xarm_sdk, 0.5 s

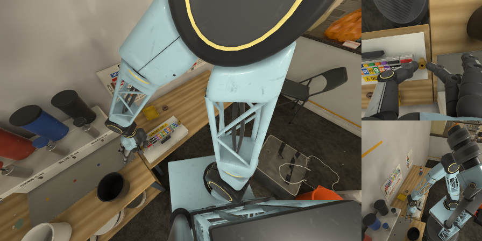R 291 378 102, 0 0 -100, -39 92 0, 17, tips 0 -20 175, 30 103 173, 0 20 178, -30 103 173. Camera 10 193 757, 55 -8 -83, -15 -99 0
arm.set_servo_cartesian([290.7, 378.3, 102.4, -179.9, -0.1, -157.3])
arm.set_gripper_position(95)
arm.move_thumb(0.0, -20.0, 175.0)
arm.move_index(30.3, 102.8, 172.9)
arm.move_middle(0.0, 20.4, 178.0)
arm.move_ring(-30.3, 102.9, 172.7)

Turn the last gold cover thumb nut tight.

arm.set_servo_cartesian([291.3, 377.8, 102.2, -179.8, -0.1, -208.1])
arm.set_gripper_position(12)
arm.move_thumb(0.0, -12.6, 172.4)
arm.move_index(30.3, 99.1, 175.0)
arm.move_middle(0.0, 5.2, 172.7)
arm.move_ring(-30.3, 94.0, 175.8)
